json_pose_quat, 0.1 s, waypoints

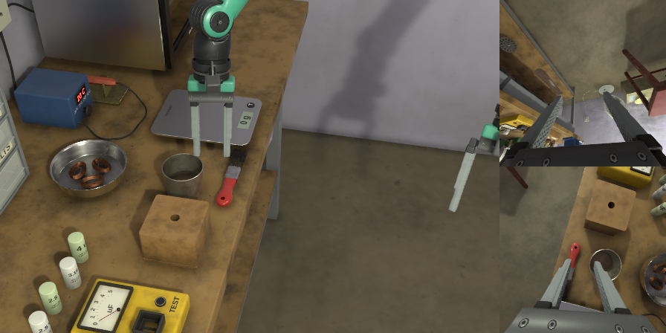R 363 -285 945, 27 12 -96, 47 -88 2, 44. L 330 199 984, 48 0 -88, 0 100 0, 80. Base. Camera 1118 214 1711, -65 -36 -67, -48 88 0
{"right": {"position": [0.363, -0.285, 0.945], "rotation": [0.026, -0.960, -0.239, -0.146], "gripper": 0.044}, "left": {"position": [0.330, 0.199, 0.984], "rotation": [0.248, 0.000, 0.969, 0.000], "gripper": 0.080}, "base": [0.000, 0.000, 0.000]}

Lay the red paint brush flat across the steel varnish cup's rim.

{"right": {"position": [0.348, -0.266, 0.954], "rotation": [0.041, -0.950, -0.154, -0.270]}}
